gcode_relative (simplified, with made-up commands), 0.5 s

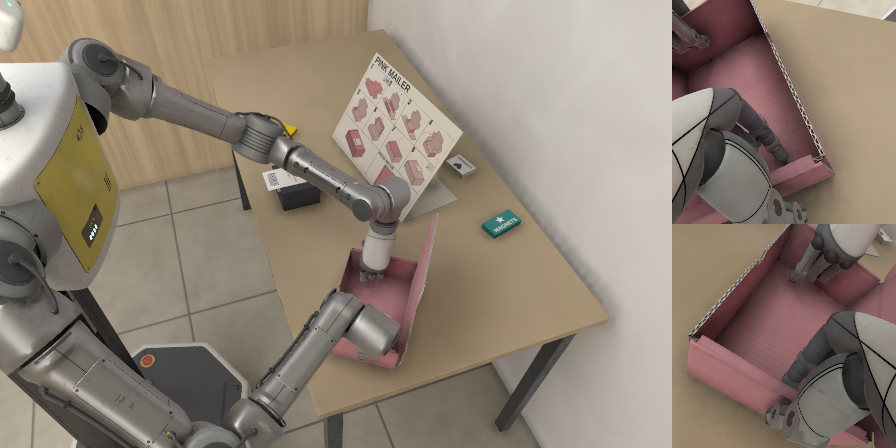R 608 -101 845, -11 -14 -99, 33 93 -16, 0, tips 17 39 133, 18 57 132, 7 50 67, -11 47 61. L 632 134 835, -2 34 -94, 20 92 33, 26, tips 14 -21 134, 16 -80 135, 7 -47 80, -11 -44 71. Base. Camera 519 -635 1884, 3 66 -75, 100 -4 0

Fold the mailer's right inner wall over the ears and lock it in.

T1 M100 (thumb) 1.0 0.3 0.0
T2 G91 G1 X-0.7 Y-1.6 Z29.8 A0.0 B0.0 C0.0 S18.7
T2 M100 (thumb) 1.1 -5.7 -0.3
T2 M100 (index) 0.1 5.4 0.0
